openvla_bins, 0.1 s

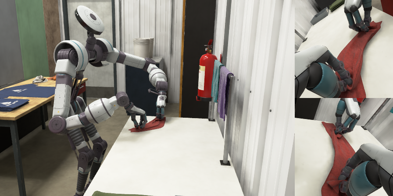R -62 197 1857, 3 96 27, 90 -15 41, 0, tips 21 53 151, 31 70 154, 5 68 153. L 97 148 2038, 0 97 23, -5 -23 97, 0, tips 20 -60 149, 37 -64 154, 6 -63 152. Base. Camera 1502, 0 -97 -26

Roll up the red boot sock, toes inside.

127 129 127 126 128 129 0 127 123 132 128 131 130 128 130 129 128 129 128 128 132 129 0 127 134 131 128 124 130 128 126 129 128 128 128
